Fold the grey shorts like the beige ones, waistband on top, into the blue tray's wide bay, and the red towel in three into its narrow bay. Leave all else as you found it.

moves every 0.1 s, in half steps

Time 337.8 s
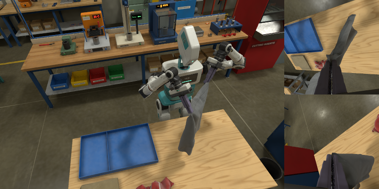C544 R568706419543574448429563531004e499715478 L607706484463587466592540504004e681698532

hold
hold
hold
hold
hold
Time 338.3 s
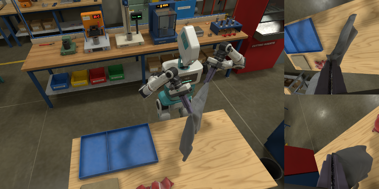C544 R568706419543574448429563531004e499715478 L607706484463587466592540504004e681698532

hold
hold
hold
hold
hold
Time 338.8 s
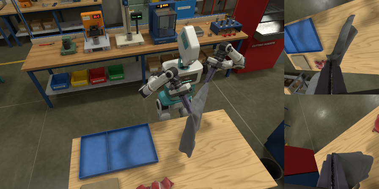C544 R568706419543574448429563531004e499715478 L607706484464587466592540504004e681698532

hold
hold
hold
hold
hold
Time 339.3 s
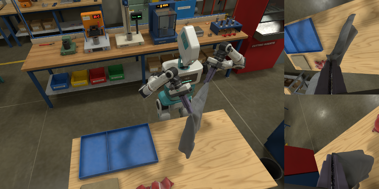C544 R568706419543574448429563531004e499715478 L607706484464587466592540504004e681698532

hold
hold
hold
hold
hold
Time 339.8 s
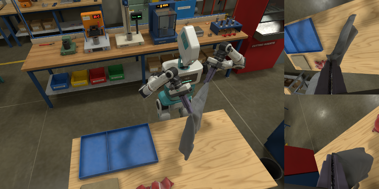C544 R568706419543574448429563531004e499715478 L607706484464587466592540504004e681698532

hold
hold
hold
hold
hold
